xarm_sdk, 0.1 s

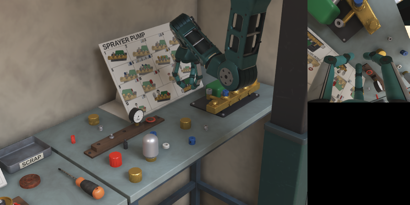R 388 -98 120, 0 -1 -100, -41 91 -1, 27, tips 0 -22 153, 19 11 153, -19 11 153. Base. Camera -550 897 707, 68 -59 -44, -67 -74 -3
arm.set_servo_cartesian([387.6, -97.9, 120.0, -179.5, -0.3, -155.6])
arm.set_gripper_position(157)
arm.move_thumb(0.0, -22.1, 152.6)
arm.move_index(19.0, 10.9, 152.5)
arm.move_middle(-19.0, 11.0, 152.5)
base.move(0.0, 0.0, 0.0)

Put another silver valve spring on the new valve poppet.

arm.set_servo_cartesian([410.3, -46.8, 120.5, -179.9, 0.0, -151.5])
arm.set_gripper_position(155)
arm.move_thumb(0.0, -21.5, 151.8)
arm.move_index(18.7, 11.1, 151.8)
arm.move_middle(-19.1, 10.6, 151.9)
